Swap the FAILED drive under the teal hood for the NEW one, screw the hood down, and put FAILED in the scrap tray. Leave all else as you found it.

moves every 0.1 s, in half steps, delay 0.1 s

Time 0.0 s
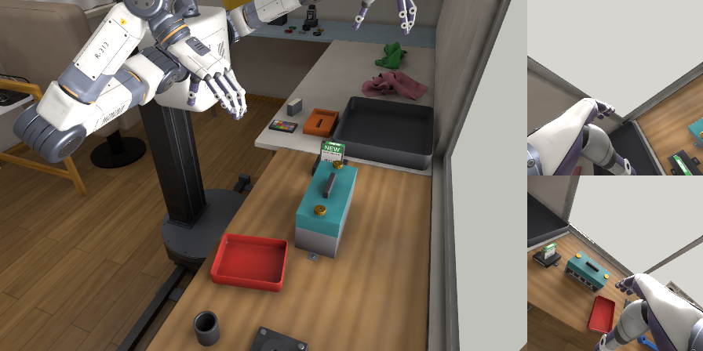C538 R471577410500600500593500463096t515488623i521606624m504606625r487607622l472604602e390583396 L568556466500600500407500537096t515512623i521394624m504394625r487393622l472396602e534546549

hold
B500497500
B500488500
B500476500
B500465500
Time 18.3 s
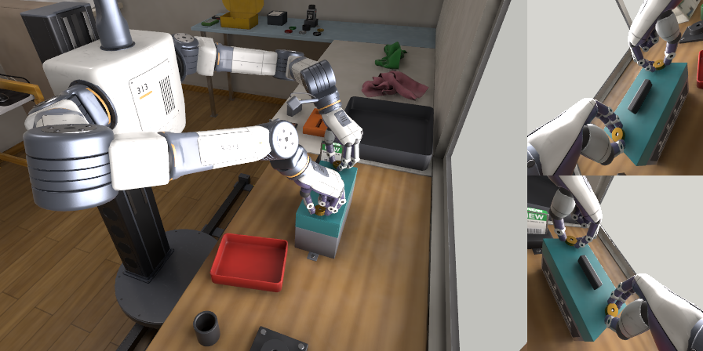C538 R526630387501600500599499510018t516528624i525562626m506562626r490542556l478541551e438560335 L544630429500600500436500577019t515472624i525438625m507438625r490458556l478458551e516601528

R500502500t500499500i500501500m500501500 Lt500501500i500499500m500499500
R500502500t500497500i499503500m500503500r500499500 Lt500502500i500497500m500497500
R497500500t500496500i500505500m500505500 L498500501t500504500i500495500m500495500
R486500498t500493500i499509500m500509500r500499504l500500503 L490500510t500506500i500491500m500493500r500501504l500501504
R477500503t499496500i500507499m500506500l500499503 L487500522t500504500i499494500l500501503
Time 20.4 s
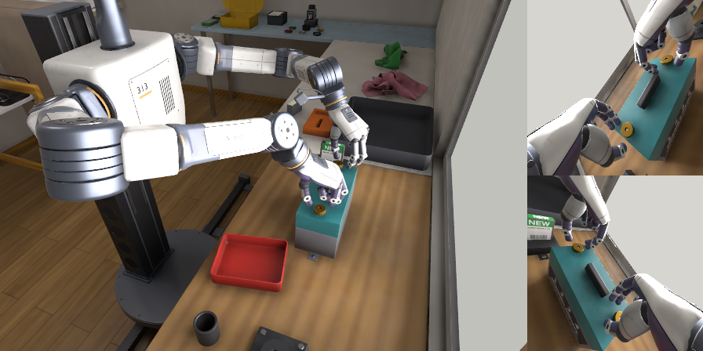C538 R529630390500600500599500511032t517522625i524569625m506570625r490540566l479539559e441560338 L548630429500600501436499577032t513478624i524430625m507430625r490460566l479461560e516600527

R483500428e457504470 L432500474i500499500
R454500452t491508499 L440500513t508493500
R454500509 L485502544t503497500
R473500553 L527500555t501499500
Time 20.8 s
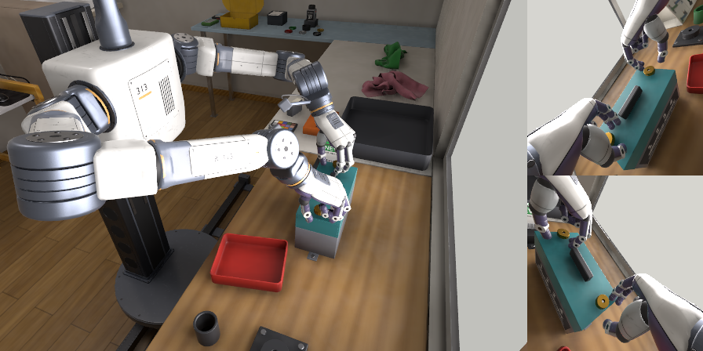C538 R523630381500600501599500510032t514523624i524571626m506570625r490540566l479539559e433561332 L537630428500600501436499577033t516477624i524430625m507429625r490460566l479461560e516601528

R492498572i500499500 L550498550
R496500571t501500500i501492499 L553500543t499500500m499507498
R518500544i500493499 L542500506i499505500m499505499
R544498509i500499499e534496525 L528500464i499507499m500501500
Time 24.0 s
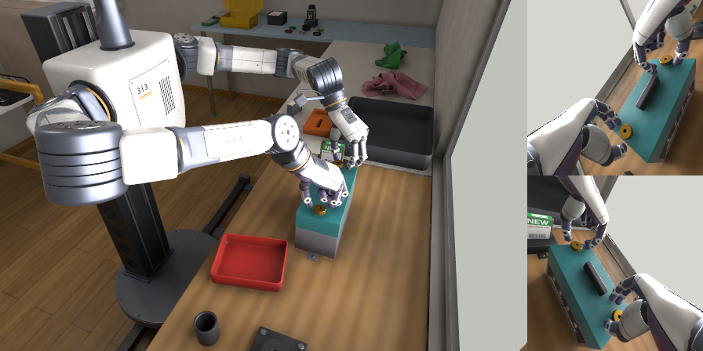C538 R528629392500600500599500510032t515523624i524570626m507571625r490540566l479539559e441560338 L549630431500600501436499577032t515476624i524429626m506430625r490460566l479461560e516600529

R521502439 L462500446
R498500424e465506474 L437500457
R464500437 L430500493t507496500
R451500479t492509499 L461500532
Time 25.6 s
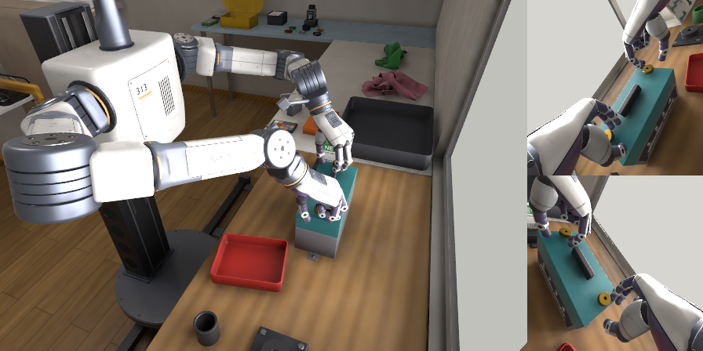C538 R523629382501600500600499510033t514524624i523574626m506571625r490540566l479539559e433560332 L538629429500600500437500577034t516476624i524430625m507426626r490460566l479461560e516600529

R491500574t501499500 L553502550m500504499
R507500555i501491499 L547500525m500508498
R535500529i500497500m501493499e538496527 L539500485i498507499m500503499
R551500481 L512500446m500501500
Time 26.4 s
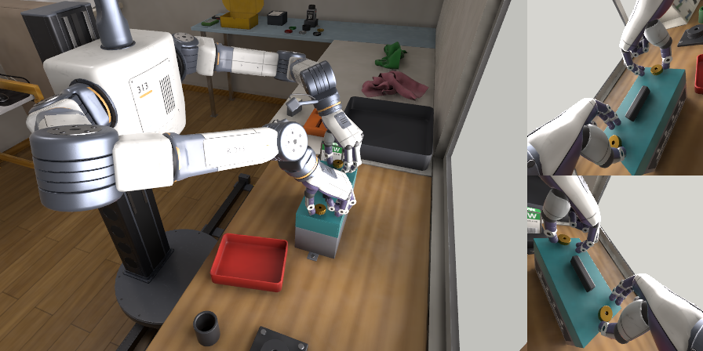C538 R525629380500600500599500510033t515522624i524570625m506570625r490540566l479539559e436562333 L538629426500600501436499577032t515477625i524430625m506430625r490460566l479461560e517601525

R464500535t498503500e493488500 L509500551t501499499
R484498565t500501500 L543500553
R491500574t501499500 L555502549e492488536
R507500555i500491499 L547502525m499508499
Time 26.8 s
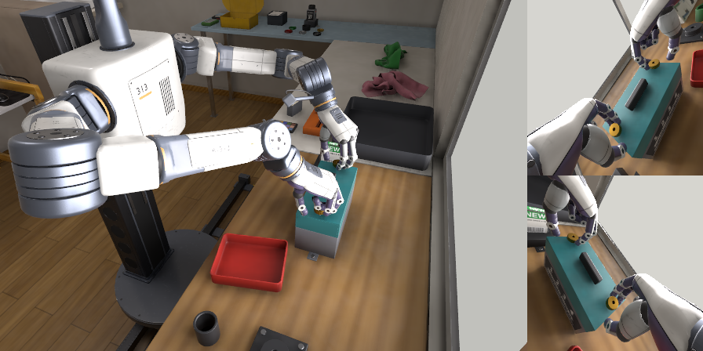C538 R523629390500600500599500510035t514523624i524571625m506576627r490540566l479539559e436559334 L545629434500600500436500577035t515477624i525424626m507429625r490460566l479461560e515600532

R535500529 L539500485m499503500
R551500481i500499500m500496499 L512498446i499504499m500501500
R543504435i500501500m500499500 L473502428i500501500m500499500
R505502421e466508475 L441502452
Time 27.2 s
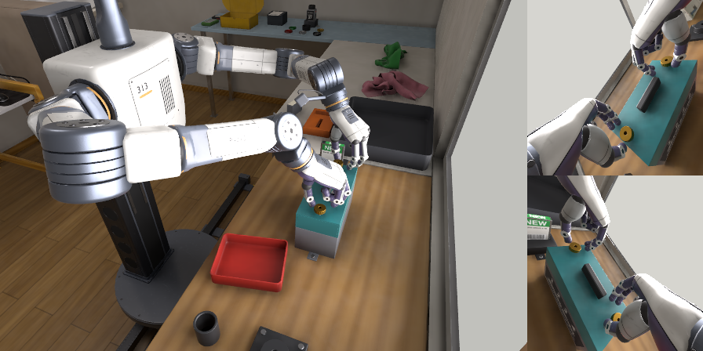C538 R530629387499600500599501511039t524515625i524570625m506570625r490540566l479539559e441561337 L545629426499600501436499577038t509483624i523430625m506430625r490460566l479461560e517600525

R464498437t493505499e447500467 L428498494i500499500
R451500482t493510499e456494475 L461500532t504494500
R461502535t499503500 L510500553t501498500
R482498566 L543500553
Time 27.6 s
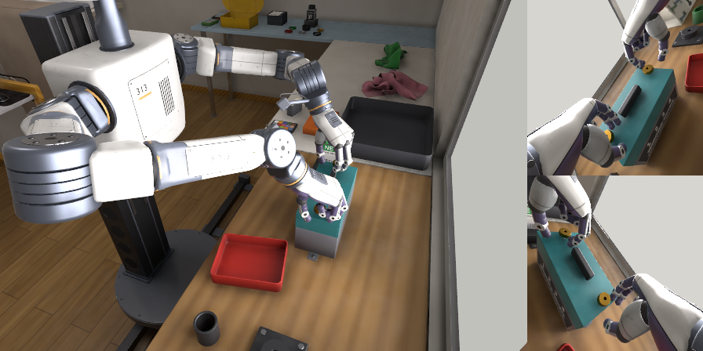C538 R523629382501600500600499510032t514524624i523574626m506570625r490540566l479539559e433560332 L538629429500600500437500577034t515476624i523430625m507426626r490460566l479461560e516600529

R491500574t501499500 L553502550
R507500555i500491499 L547502525t500501500m499508498
R534500525i500497500m500493498 L539500485i499507499m500503499
R552500489i500499500 L517498450m500501500
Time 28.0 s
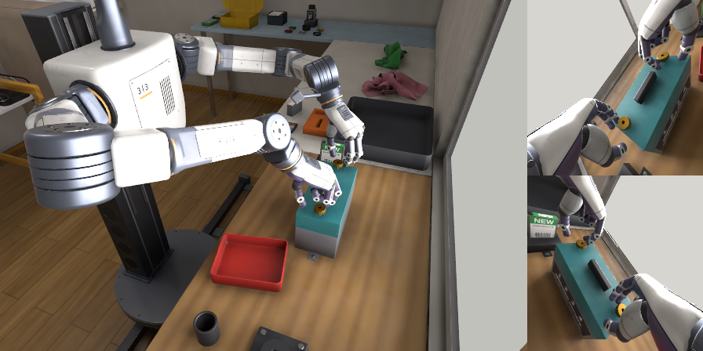C538 R525629393500600500599500510031t515523624i524569625m506570625r490540566l479539559e440560337 L547629434500600500436500577032t515477624i524429625m506431625r490460566l479461560e515600531

R540504457i500501500e507504502 L489502443i500501500m500499500e512494453
R509502456m500501500 L471504469
R481498475t496502500 L470500503t503497500m500499500
R477502493t492507499 L481502515t507495500
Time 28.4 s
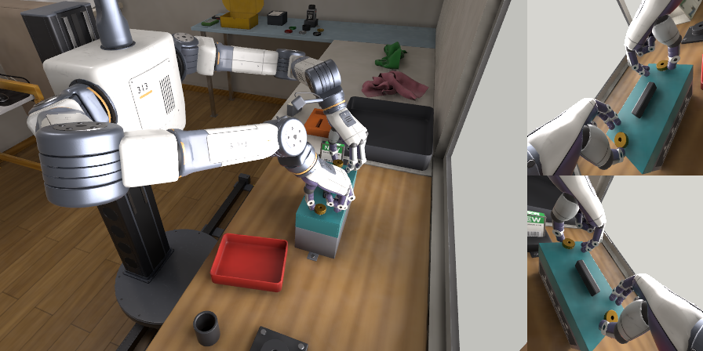C538 R527629387500600500599500510034t516521625i524570625m506570625r490540566l479539559e439560336 L544629428500600501436500577033t514478624i524430625m506430625r490460566l479461560e516600526

R486504501 L495502514t503496500
Rt499501500 Lt501499500
Rt501500500 L500500503t499500500
Rt501499500
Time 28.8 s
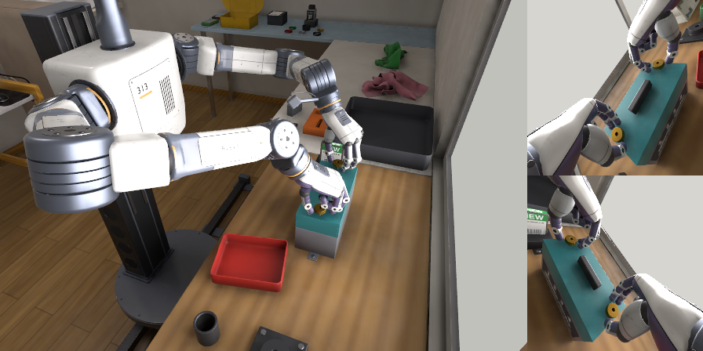C538 R526629387500600500599500510031t514524624i524570625m506571625r490540566l479539559e438560335 L543629430500600501436499577032t516476624i524430625m506430625r490460566l479461560e516600528

L502500496
L509500488
L514500479
L499500468
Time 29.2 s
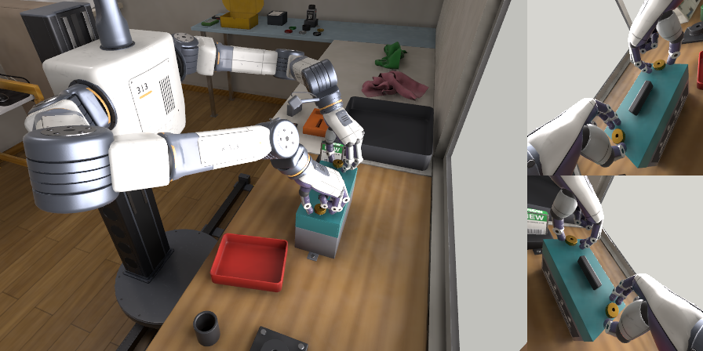C538 R526629387500600500599500510032t515523624i524570625m506571625r490540566l479539559e438560335 L545629427500600501436499577037t514482625i524430625m506430625r490460566l479461560e516600526

L476500468
L457500493t502493499
L455500527t502494499
L487500550t501499500
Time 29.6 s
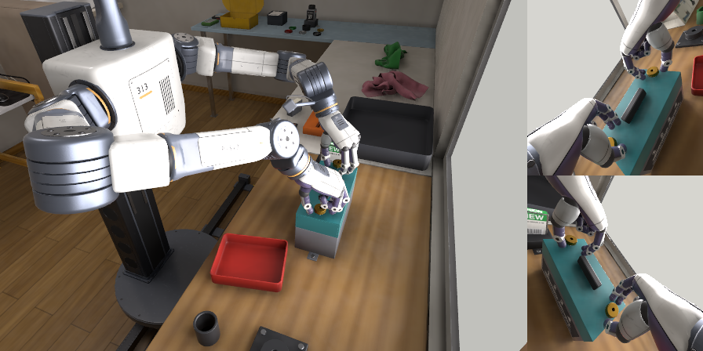C538 R526630386500600500599500510032t515523624i524570625m506571625r490540566l479539559e438560335 L537629427500600501436499577031t515476624i524430625m506430625r490460566l479461560e516600526

L525500553
L549500548
L552502539m498509498
L546502505m499508498
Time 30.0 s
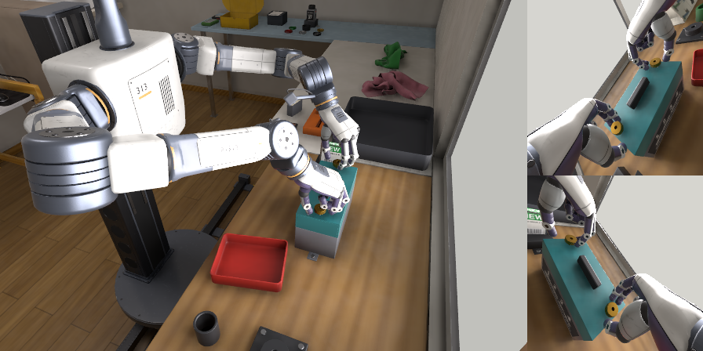C538 R526630386500600500599500510032t515523624i524570625m506571625r490540566l479539559e438560335 L544629434500600500436500577036t515477624i525423626m506429625r490460566l479461560e515600533

L533500467i498508499m500502500e513494460
L503498445i500502500m500499501e514496452
L477500453e509496463
L469502486i500499500
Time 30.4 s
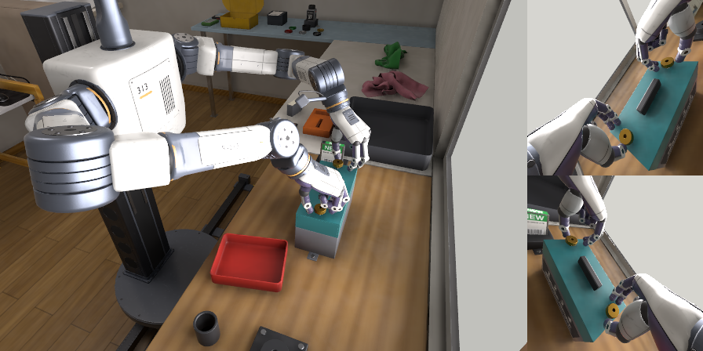C538 R526630387500600500599500510032t515523624i524570625m506571625r490540566l479539559e438560335 L546629427499600501436499577038t511483624i524430625m506430625r490460566l479461560e517599526

L474502512
L490502520t504493500
Lt501497500
Lt500499500
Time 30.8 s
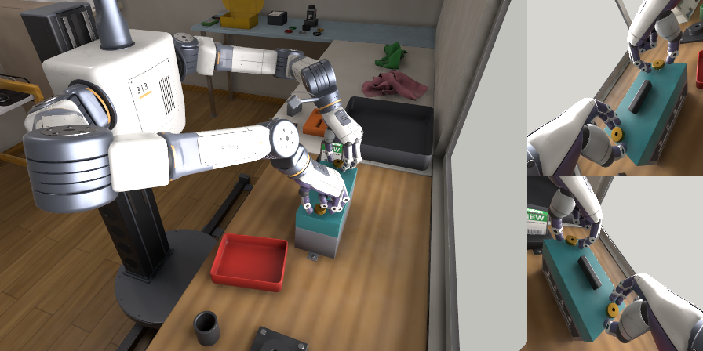C538 R526630387500600500599500510032t515523624i524570625m506571625r490540566l479539559e438560335 L543630429500600501436499577031t516476624i523430625m506430626r490460566l479461560e516600528

Lt499501500
hold
Rt500504500i500495500m500496500 Lt500496500i500504500m500505500
R500498500 L500498500t500495500
R500498500500492500500t500504500i500495500m500496500 L500496500500492500500i500505500m500506500
R500496500500478500500t500504500i500495500m500496500 L500496500500476500500t500496500i500505500m500506500
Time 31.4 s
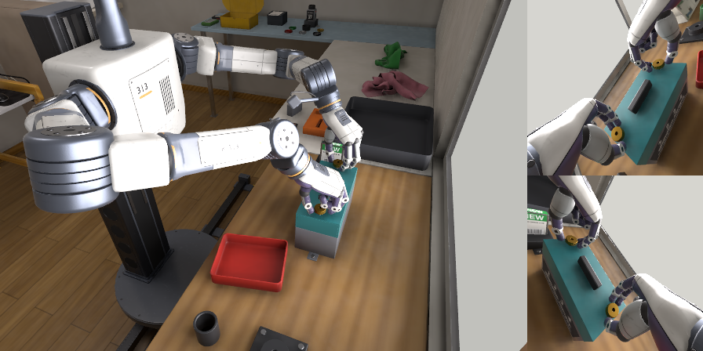C538 R526629387500600500599500512024t515527624i524565625m506567625r490540566l479539559e437560335 L543629430500600501435499576023t515472624i523434625m506435626r490460566l479461560e516600528

R500498500500464500500i500495500m500496500 L499496498500464500500t500496500i500505500m500506500
R500496500500460500500t500499500i500495500m500496500 L500498497500460500500t500499500i500501500m500501499
R500496500500460500500i500500499m500495500 L499498498500460500500t500494498i500502499m500503498r500500499l500500499
R500496500500460500500i500501500m500495500 L500496500502460499500t501488496i499504498m500505497r500500497l501500497
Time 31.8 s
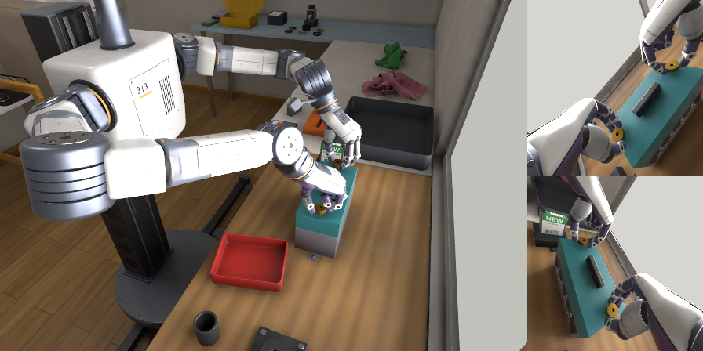C538 R526629387500600500594500533021t515526624i524562626m506563625r490540566l479539559e436564333 L544629429499600500420499560022t515473625i524436626m506437626r490460566l479461560e517600525

R499498498500458500500t501507499i499497499m500499499r500500499e502522496 L500496500502458499500t501485495i499506498m500507497
R499496498500458500500t501512498i499493499m500498498r500500497l500500498 L500494500502460499500t501486496r500500497l501499497
R499494498500458500500t500508498i499495499m500499498l501500497 L499494498500460500500i499507498r500500497
R500492500500460500500t500508498m500497498r500500497 L499492498500460500500r500500497l500500498e506490465
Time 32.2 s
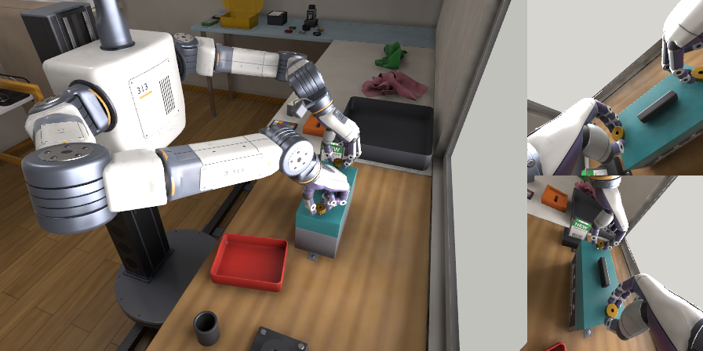C538 R526628387500600500581500558019t515528624i524562626m506563625r490540564l479539558e437568332 L543628430500600501406500535019t515470624i524436625m506437625r490460563l479460556e518600519

R500494500500468500500t501509498i499494498m500496498r500500497l501501498 L500494500500468500500r500500497l500500498
R500496500502482499500t501510498i499493498r500500497l500500498 L500494500502482499500
Rr500500497l500500498 Lr500499497l500499498
Rr500500497l500500498
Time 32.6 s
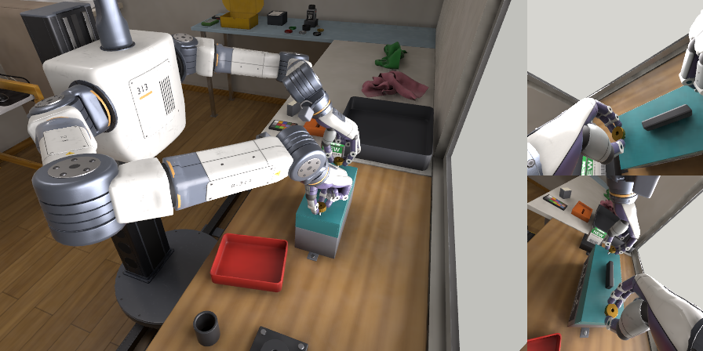C538 R526627387500600501570499572018t515528624i524561626m506563625r490540561l479540555e438572332 L543627429500600501402500518019t515470624i524436625m506437625r490460560l479460554e518598515

Rt501511497m500495499l500501498
R502496499r500501498l500501498 L500498500r500499498l500499498
R502484496498506501500l500501498 L498482501500506500500
R504470489498512501500r500501498 L492468509500512500500
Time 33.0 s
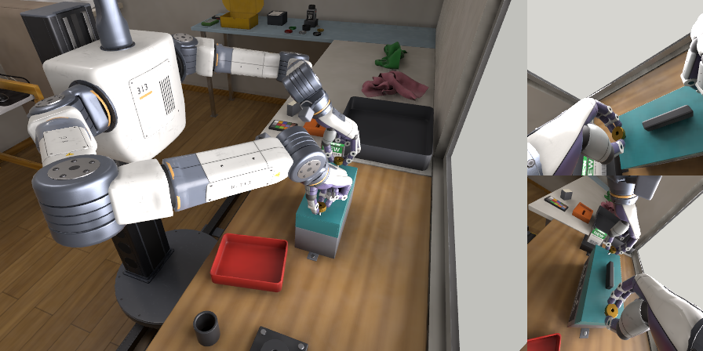C538 R526626387500600500571500571018t514528624i524561626m507562625r490541558l479541552e438571332 L543626429500600501402500519019t515470624i524436625m506437625r490459556l478458551e519598515

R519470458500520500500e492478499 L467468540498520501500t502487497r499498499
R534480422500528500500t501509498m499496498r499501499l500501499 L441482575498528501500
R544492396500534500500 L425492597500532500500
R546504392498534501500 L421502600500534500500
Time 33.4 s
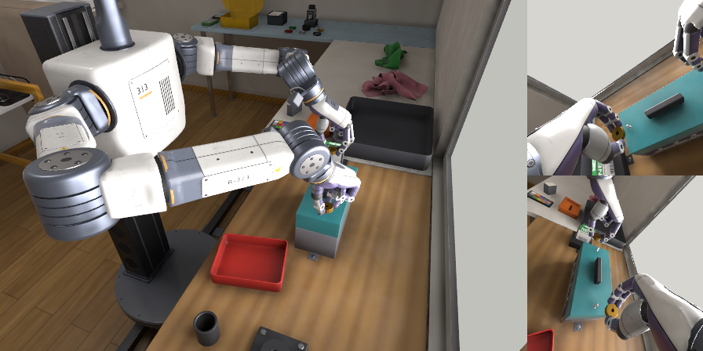C538 R532622374500600500582500558018t514528624i524561626m506562625r490542556l478542551e436569332 L534621441500600500406500535019t516470624i524436625m506438625r490457556l478458551e516597530

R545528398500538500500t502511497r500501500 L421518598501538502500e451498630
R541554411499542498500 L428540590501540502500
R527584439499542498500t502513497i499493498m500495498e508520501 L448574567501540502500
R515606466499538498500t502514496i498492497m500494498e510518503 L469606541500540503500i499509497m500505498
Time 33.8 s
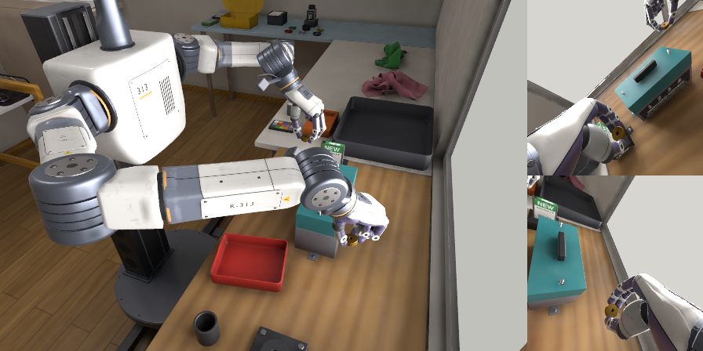C538 R540631356500600500594500534018t515529624i524561626m506562625r490543556l478542551e438572332 L520629458501600501418500558004t516461622i523441624m506443623r490457556l478458551e505598554

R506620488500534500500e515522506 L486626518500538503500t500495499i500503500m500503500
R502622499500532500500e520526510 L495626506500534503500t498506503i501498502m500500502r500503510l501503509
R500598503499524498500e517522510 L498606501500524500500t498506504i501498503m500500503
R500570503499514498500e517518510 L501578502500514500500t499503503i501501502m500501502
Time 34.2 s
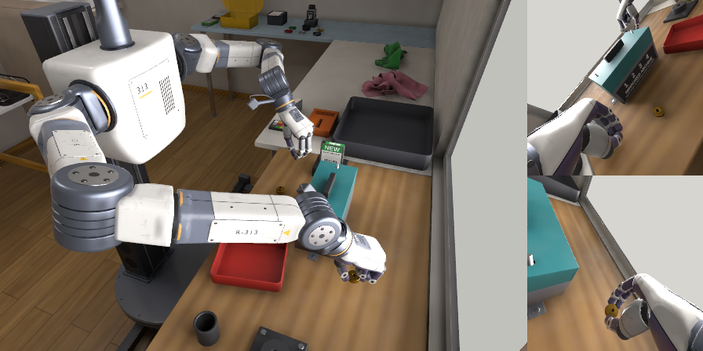C538 R540651355500600501599500514018t515529624i523561625m506562625r490543556l478542551e441577334 L518650461499600501433499574003t516461623i523442625m506444624r490459561l479461556e497604562

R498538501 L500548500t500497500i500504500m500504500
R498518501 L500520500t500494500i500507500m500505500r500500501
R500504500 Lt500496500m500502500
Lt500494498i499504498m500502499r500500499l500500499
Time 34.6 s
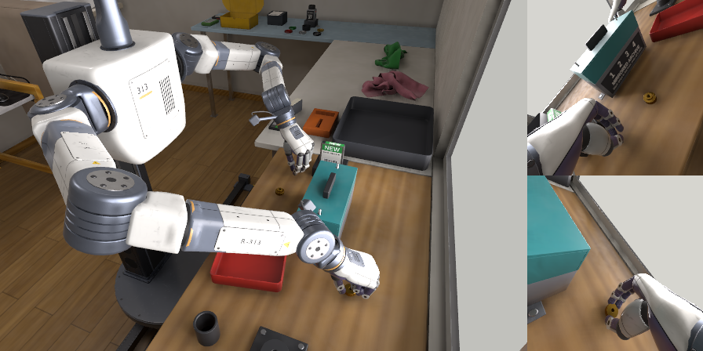C538 R540659355500600500599500510018t515529624i523561625m506562625r490543556l478542551e442579335 L518658461499600501436499577000t515459625i524446626m506448625r490460566l479461560e496606562

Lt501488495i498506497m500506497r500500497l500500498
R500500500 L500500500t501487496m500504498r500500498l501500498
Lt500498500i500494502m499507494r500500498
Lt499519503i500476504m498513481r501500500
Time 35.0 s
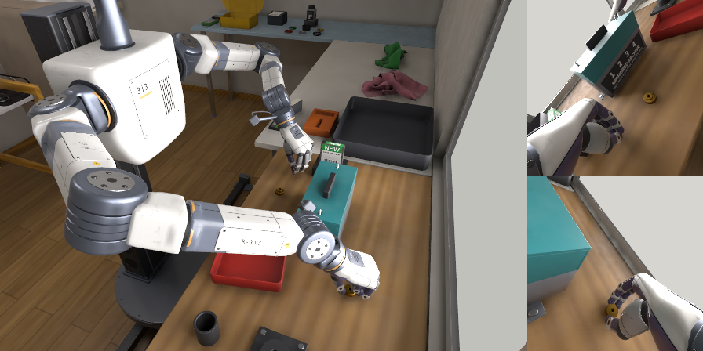C538 R540659355500600500599500510018t515529624i523561625m506562625r490543556l478542551e442579335 L518658461500600501436499576000t515456624i523447626m506449624r490460564l479461558e496606563

Lt497542502i496460502m499512464r500500501
Rt501513496 Lt497548498i495461498m500503459r500500502l500500501
Lt501535496i495473495m501495472
Lt502519496i495486495m501496488r500500502l500500501
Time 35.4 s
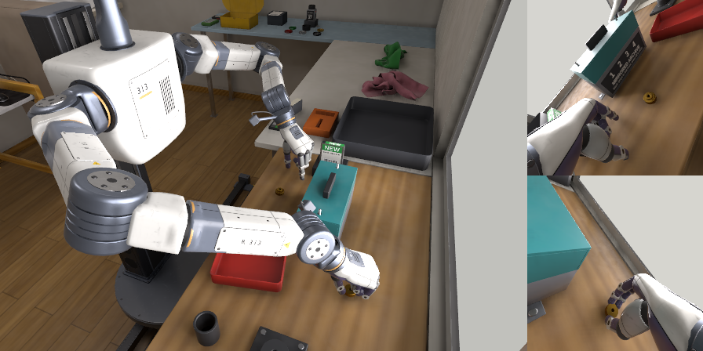C538 R540659355500600500599500510018t515529624i523561625m506562625r490543556l478542551e442579335 L518658461500600501436499576052t513500626i519406627m505460582r490460565l479461558e496606563

Lm501498496l500500501
hold
hold
R500502500 L493478490494492505500t500494501i500502500
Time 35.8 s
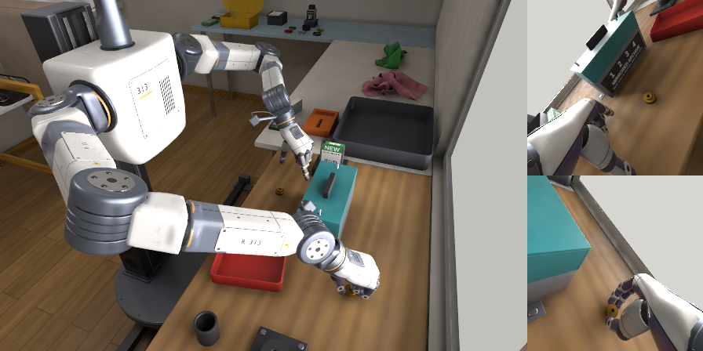C538 R540659355500600500599500510018t514529624i523561625m506562625r490543556l478542551e442579335 L518658461500600501436499576069t515512623i515399625m506456574r490460566l479461559e496606562

R500506500t500509498i500494498m500497498 L486458478485484514500t500483501i500511500
R500508500 L479460466474478525500t500484501
R500506500 L477478460464474532500t500487500i500506498
R500504500t502509498 L473494458458470537500t500486500i500509499
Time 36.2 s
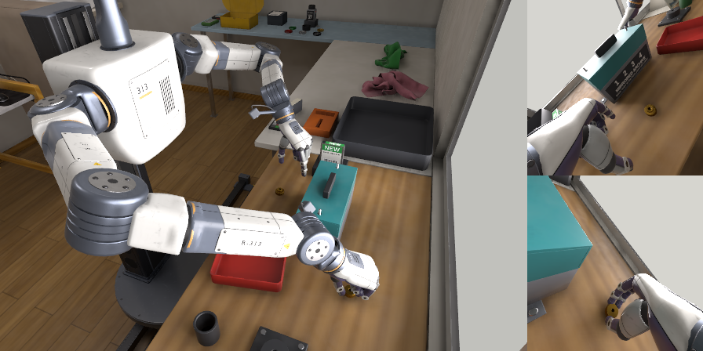C538 R540660355500600500599500510018t513528624i524561625m506562625r490543556l478542551e442579335 L515652456489599488428500569048t515496624i516410626m506456574r490460566l479461559e496607562

L474502459455470537500t500486500i500513500
L474508459453470533500t500489500i500513500
Rt502511498i498494499m500496499 L474510459453472531500t500499500i500503500r500500499
Rt502513497i498493498m500495499 L476510465458476524500t500494499i500506499m500500498r500499498l500499499
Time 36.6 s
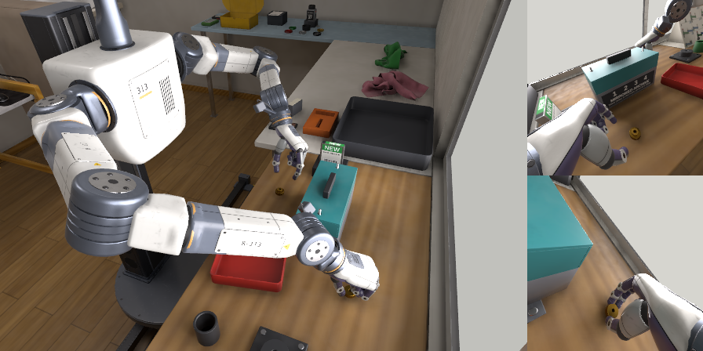C538 R540660355500600500599500510018t514528624i524561625m506562624r490543556l478542551e442579335 L509652446473585455415500553026t515481624i516424625m506456574r490460566l479461559e492613564

Rt503514496m500494498 L481506472465480519500t500498500i500503500m499500500r500499500l500499500
Ri499492497 L488504484478488511500t500498500i500505500m500501500
Lt500501501i500500501m500500501r500500501l500500501
Lt500496500i500504500r500501500
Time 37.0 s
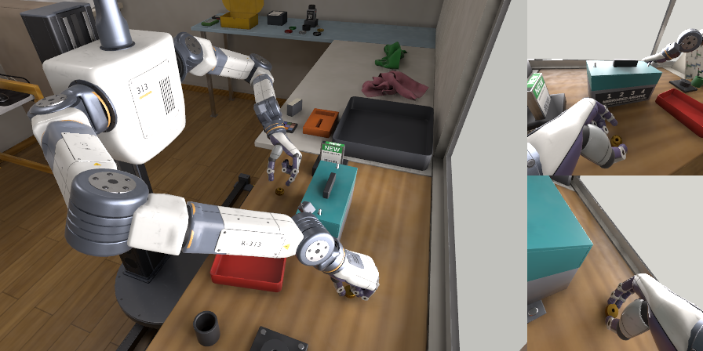C538 R540660355500600500599500510017t514529624i524561625m506562625r490543556l478542551e442579335 L506652441470571436410500543022t515479624i516428625m506457574r490459566l479460559e488619565

Lt500501500i500499500
Lt500501500
hold
L502500499
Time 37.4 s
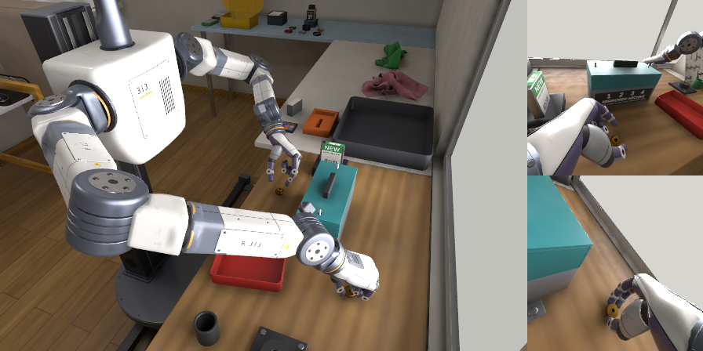C538 R540660355500600500599500510017t514529624i524560625m506562625r490543556l478542551e442579335 L506652441470571436410500543023t515479624i516427625m506456574r490460566l479461560e488619565

L503502498
hold
hold
hold
L500508500
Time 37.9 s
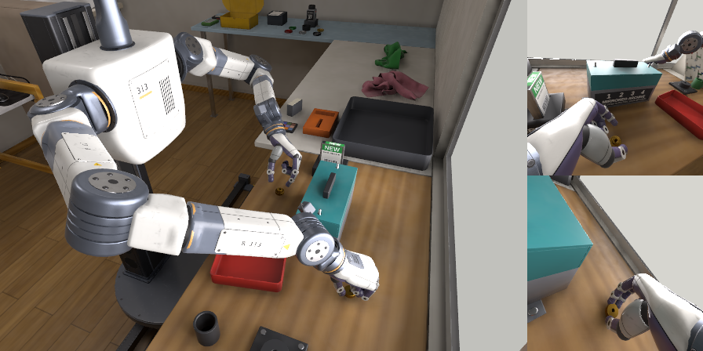C538 R540660355500600500599500510017t514529624i524560625m506562625r490543556l478542551e442579335 L506652440470571436410500543023t515479624i516427625m506456574r490460566l479461560e488619564

L500518500
L502530499e496508498
L502534499e496510498
L502532499e495512496
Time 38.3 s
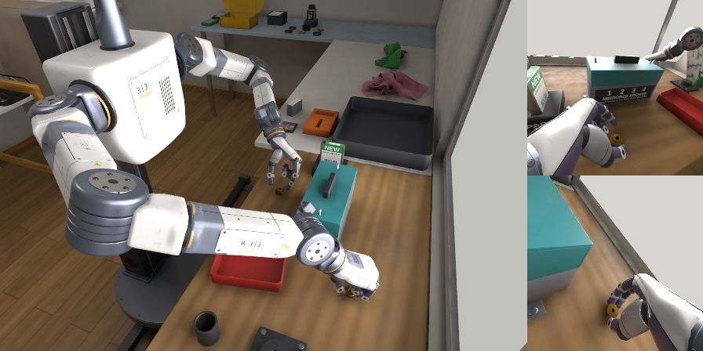C538 R540660355500600500599500510017t514529624i524560625m506562625r490543556l478542551e442579335 L506657440470571436410500543023t515479624i516427625m506456574r490460566l479461560e487620564

L502528499e495512496
Le497506500
Rt504514497 L500506500
Li499500500
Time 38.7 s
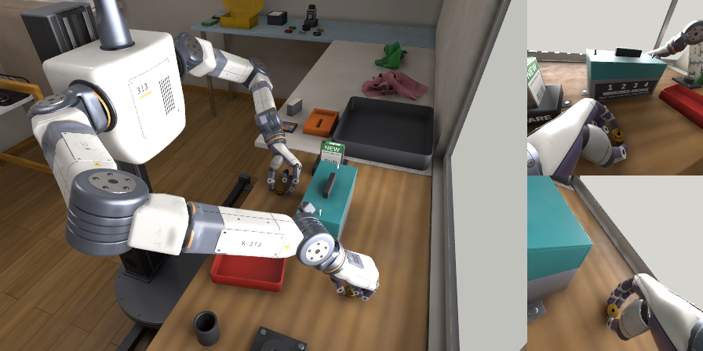C538 R540660355500600500599500510017t514529624i524560625m506562625r490543556l478542551e442579335 L506661440470571436410500543023t516479624i516427625m506456574r490460566l479461560e486622564

hold
Lt498501500
Rt502507498i499496499m500497499 Lt499495500i500505500
Rt499500500i500499500m500499500
Rt500498500i500502500m500502500 Lt499495500i500505500
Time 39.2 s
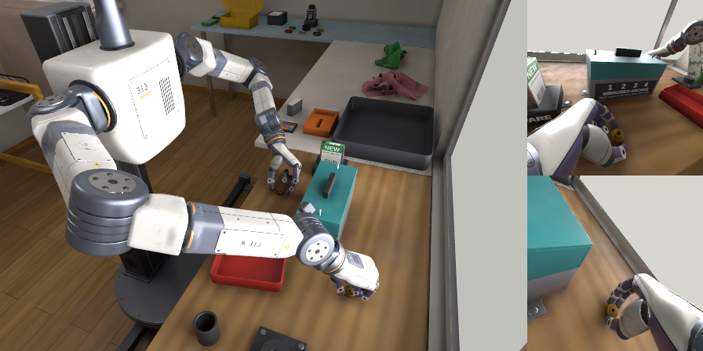C538 R540660355500600500599500510018t515528624i524561625m506562625r490543556l478542551e442579335 L506661440470571436410500543020t516477625i515428625m506456574r490460566l479461560e486622564

Rt500496500i500504500m500504500 Lt499495500i500505500
Rt501490500i500513500m500511500r500499502l500499501 Lt499495500i500505500
Rt501490500i500514500m500513500r500499504l501497503 Lt499495500i500506500
Rt500494500m500509500l500499504 Lt499495500i500506500
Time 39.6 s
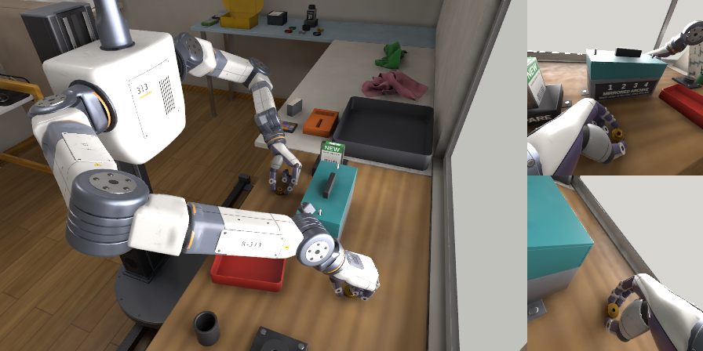C538 R540660355500600500599500510039t515519624i525573625m506573625r490542558l478540552e442580335 L506661440470571436410500543012t516472625i516433626m506456574r490460566l479461560e486622564

Ri499503500r500499506l500499503 Lt499497499i500503499
Rr500499505l501499505 Lt499492497i500508497m500500499r500500499l500500499
Rr500499505 Lt500487496i501513496m500500497r500500497l501500497
Rt500501500r500500502l501500504 Lt500485496i502514496
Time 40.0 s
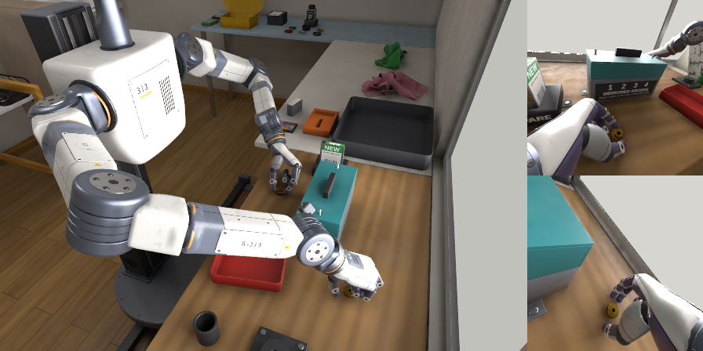C538 R540660355500600500599500510044t515517624i524576625m506576625r490540565l479539558e442580335 L506661440470571436410500543010t516471624i515435625m506456573r490460564l479461558e486622564

Rr500500501l500500501 Li502514496m500500497r500500497l501499497
R500492500l500500501 L500498500503500498500m500500497r500500497
R500478500 L500492497508500497500m500500497r500500497l500500498
R500452500 L499486496520500490500t500488497i501512497m500500497r500500497l500500498
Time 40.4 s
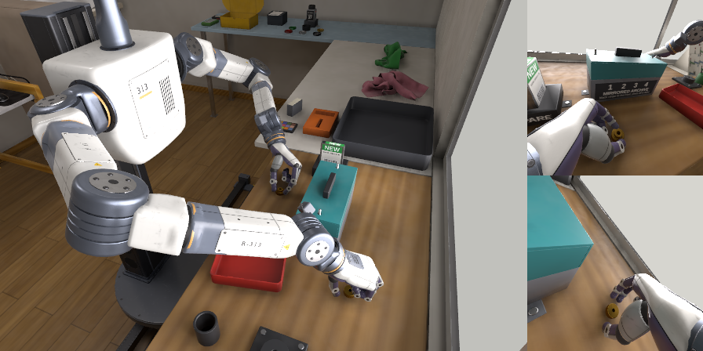C538 R540659355500600500599500510043t515517624i524576625m506576625r490540566l479539559e442579334 L506660440470572437410500543010t516470624i515435625m506456569r490460561l479460555e487622563

R500422500 L497482492538500481500t501493498i501508498m500500497l500500498
R492402499e478448491 L494484489555500473500t501494498i501507498m500500497r500499498l500499498
R475396497 L493488488565500470500t501492498i501509498m500500497l500499498e571514396
R448408494 L495492486569500468500t501490497i502510497r499499498e573510372
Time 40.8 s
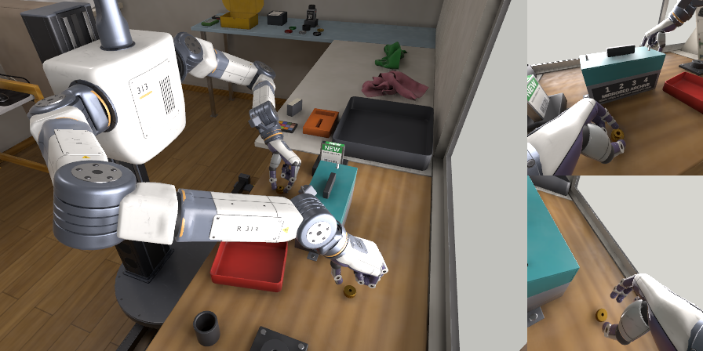C538 R539644355501600500599499510043t515518624i524576625m506576625r490540566l479539560e437570332 L506658440481589459409500542011t515471624i515435625m506456566r491460558l479459553e496624550

R421428492 L495496486570500467500t501488497i502511497m500499498r499499499l500499499e568506355
R403448488 L494498485572500466500t501487496i502513496r500499499l500499499e560500344
R396460489 L492500486573500467500t502486496i502514496r500499499e548492341
R403468491 L492500486567500469500r500499499e536480355
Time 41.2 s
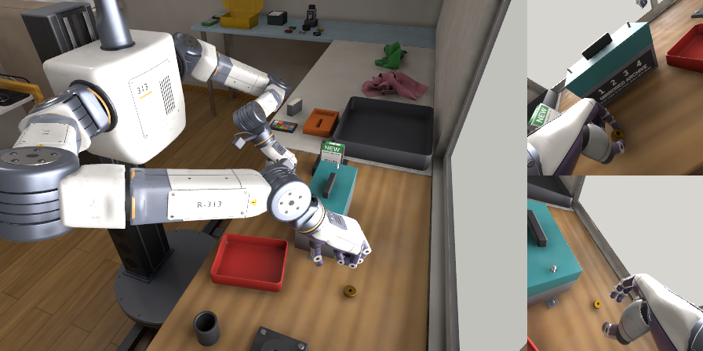C538 R521629353501600500599499510043t515518624i524576625m506576625r490540566l479539560e420563326 L506658439505599510409500542010t516470624i515435625m506455563r490458557l478458551e508624522

R418476494 L492500486553500475500r500498499e543434375
R434482495 L494500489543500480500t501486496e550382387
R440484493 L500502493541500481500e544356386
R426478491 L498506494547500479500e517354364
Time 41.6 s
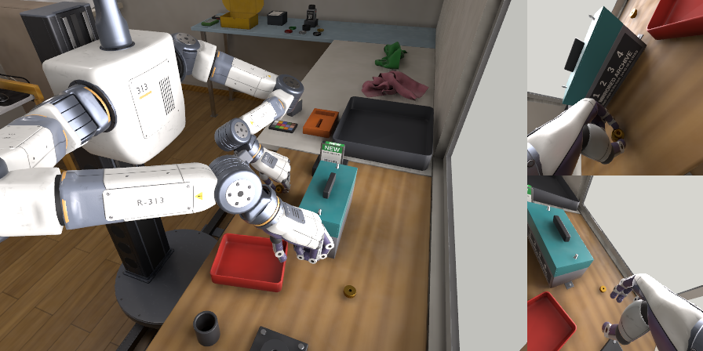C538 R508625352501600500599499510043t515518624i524576625m506576625r490540566l479539560e405564322 L505658438518590539410500543010t516470624i516435625m506455563r490457556l478458551e516606499

R407472490 L497508492556500475500e486372342
R407470490 L498506494543498480500e473412375
R420476493 L499506496523498490500e480450430
R452486496 L500508500504500499500
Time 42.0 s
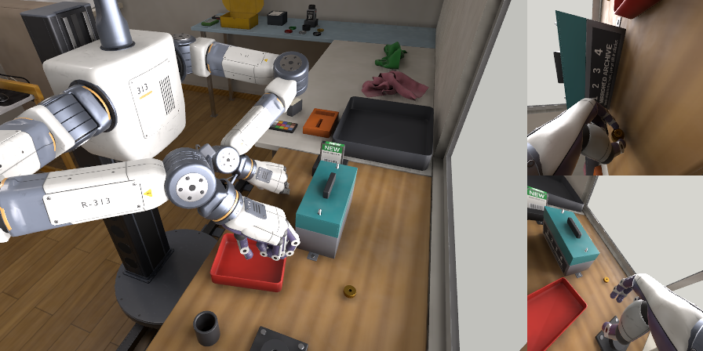C538 R491620350501600500599499510043t515518624i524576625m506576625r490540566l479539560e387568320 L505659438530571564409501542010t516470624i516435625m506455563r490457556l478458551e514587476

R481494502500500503500 Lt501488497i501512497
Lt501492498i501508498m500500499
Lt501494499i501506498m500500501r499500501
Lr500501501l500501501
